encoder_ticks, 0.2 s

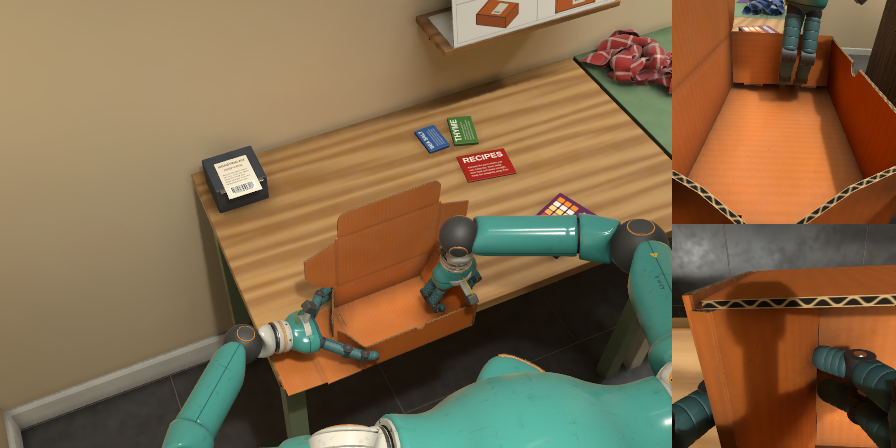R joints 85 32 -79 87 72 -81 -32, 490 -37 31, 12 -5 -99, -28 96 -9, 37, tips 0 -27 145, 12 25 146, -12 29 145. L joints 24 56 -29 95 132 -47 2, 446 164 55, 25 -93 -28, -97 -26 -1, 126, tips 0 82 141, 12 -89 136, -12 -88 137. Torso joints 472. Base. Camera -388 298 1364, 64 -8 -77, -14 -99 -2
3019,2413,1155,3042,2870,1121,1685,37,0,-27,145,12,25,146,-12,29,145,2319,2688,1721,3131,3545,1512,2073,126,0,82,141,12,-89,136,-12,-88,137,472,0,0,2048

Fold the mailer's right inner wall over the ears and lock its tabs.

3014,2419,1159,3047,2871,1130,1684,18,0,-12,141,12,17,144,-12,24,145,2323,2687,1718,3130,3543,1509,2072,126,0,72,145,12,-82,140,-12,-78,143,472,0,0,2048
